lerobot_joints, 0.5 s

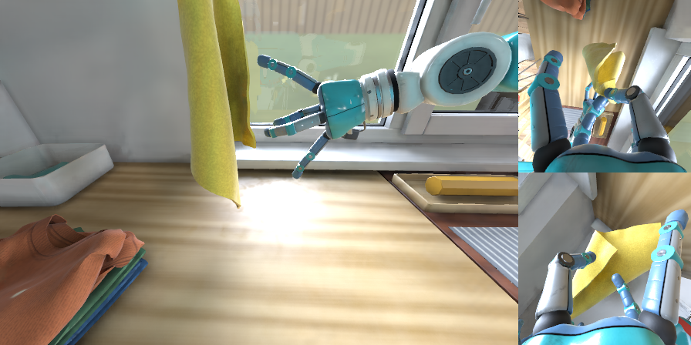R joints 65 55 -75 112 81 -11 -95, 471 -28 187, 29 88 -37, -95 32 2, 37, tips 0 -25 123, 93 0 112, 0 25 123, -96 0 108. L joints 137 34 -114 78 -37 79 106, 462 57 375, 0 1 -100, 59 81 1, 1, tips 0 9 120, 75 0 122, 0 -6 119, -75 0 121. Torso joints 399. Base. Head 0 30. Camera 168 0 275, 87 0 -50, 0 -100 0
{"right_j1.pos": 65.3, "right_j2.pos": 55.3, "right_j3.pos": -75.3, "right_j4.pos": 111.9, "right_j5.pos": 80.8, "right_j6.pos": -11.0, "right_j7.pos": -94.9, "right_grip.pos": 29, "right_thumb_x.pos": 0.0, "right_thumb_y.pos": -25.4, "right_thumb_z.pos": 123.3, "right_index_x.pos": 92.7, "right_index_y.pos": 0.0, "right_index_z.pos": 111.6, "right_middle_x.pos": 0.0, "right_middle_y.pos": 25.0, "right_middle_z.pos": 122.9, "right_ring_x.pos": -95.9, "right_ring_y.pos": 0.0, "right_ring_z.pos": 108.3, "left_j1.pos": 136.8, "left_j2.pos": 34.1, "left_j3.pos": -114.4, "left_j4.pos": 77.9, "left_j5.pos": -37.0, "left_j6.pos": 78.5, "left_j7.pos": 106.0, "left_grip.pos": 1, "left_thumb_x.pos": 0.0, "left_thumb_y.pos": 8.5, "left_thumb_z.pos": 120.4, "left_index_x.pos": 75.0, "left_index_y.pos": 0.0, "left_index_z.pos": 121.6, "left_middle_x.pos": 0.0, "left_middle_y.pos": -6.4, "left_middle_z.pos": 119.0, "left_ring_x.pos": -75.5, "left_ring_y.pos": 0.0, "left_ring_z.pos": 121.4, "t1.pos": 399.0, "forward.pos": 0.0, "left.pos": 0.0, "turn_left.pos": 0.0, "pan.pos": 0.0, "tilt.pos": 30.1}

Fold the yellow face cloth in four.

{"right_j1.pos": 60.8, "right_j2.pos": 53.9, "right_j3.pos": -72.9, "right_j4.pos": 111.1, "right_j5.pos": 79.3, "right_j6.pos": -7.9, "right_j7.pos": -89.8, "right_grip.pos": 29, "right_thumb_x.pos": 0.0, "right_thumb_y.pos": -24.7, "right_thumb_z.pos": 123.3, "right_index_x.pos": 96.5, "right_index_y.pos": 0.0, "right_index_z.pos": 108.1, "right_middle_x.pos": 0.0, "right_middle_y.pos": 24.8, "right_middle_z.pos": 122.9, "right_ring_x.pos": -96.0, "right_ring_y.pos": 0.0, "right_ring_z.pos": 108.2, "left_j1.pos": 136.8, "left_j2.pos": 34.1, "left_j3.pos": -114.4, "left_j4.pos": 77.9, "left_j5.pos": -37.0, "left_j6.pos": 78.5, "left_j7.pos": 106.0, "left_grip.pos": 0, "left_thumb_x.pos": 0.0, "left_thumb_y.pos": -2.8, "left_thumb_z.pos": 113.0, "left_index_x.pos": 74.9, "left_index_y.pos": 0.0, "left_index_z.pos": 121.7, "left_middle_x.pos": 0.0, "left_middle_y.pos": 9.7, "left_middle_z.pos": 107.9, "left_ring_x.pos": -75.1, "left_ring_y.pos": 0.0, "left_ring_z.pos": 121.6, "t1.pos": 399.0, "forward.pos": 0.2, "left.pos": 0.0, "turn_left.pos": 0.0, "pan.pos": 0.0, "tilt.pos": 30.0}
